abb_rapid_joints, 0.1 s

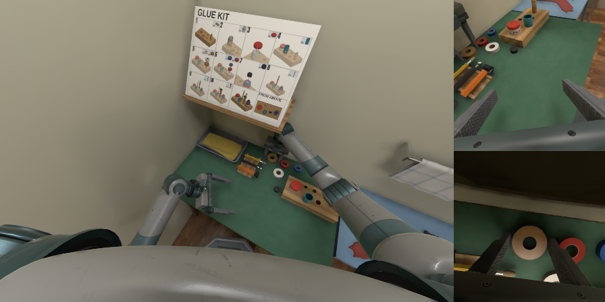R joints 37 20 -44 73 33 -88 55, 664 -216 14, 9 -4 -99, -39 -92 0, 74. L joints -10 14 -17 128 50 -82 -49, 364 14 119, 15 -75 -65, -98 -19 0, 127. Torso joints 854. Base. Head 6 54. Camera 127 7 799, 58 6 -81, 10 -100 0
T_ROB_R: MoveAbsJ [37.5,20.0,-43.5,73.4,33.1,-88.3,54.6], vmax, fine, tool0;
T_ROB_R: g_MoveTo 73.6;
T_ROB_L: MoveAbsJ [-10.2,13.8,-17.1,127.9,49.9,-81.7,-49.3], vmax, fine, tool0;
T_ROB_L: g_MoveTo 127.0;
Set_torso [854.3];
Set_base [0.0,0.0,0.0];
Set_head [5.7,54.3];

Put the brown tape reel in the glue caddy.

T_ROB_R: MoveAbsJ [37.5,20.0,-43.5,73.4,33.2,-88.4,54.6], vmax, fine, tool0;
T_ROB_R: g_MoveTo 69.6;
Set_base [0.2,0.1,0.0];
